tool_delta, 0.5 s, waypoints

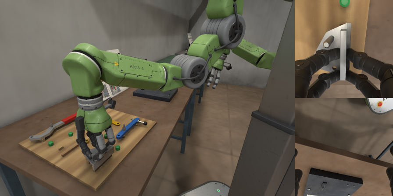R 370 279 929, -34 94 0, -2 0 -100, 126, tips 18 -74 147, 18 74 147, -18 74 147, -18 -74 147. L -139 323 358, 0 100 0, 88 0 -47, 2, tips 18 8 146, 18 -10 146, -18 -10 146, -18 8 146. Base. Camera 391, 0 39 92, 100 -1 0

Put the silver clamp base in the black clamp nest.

R500500500 L501499486500501500498t500478487i500532480m500532481r500470481 B500500500
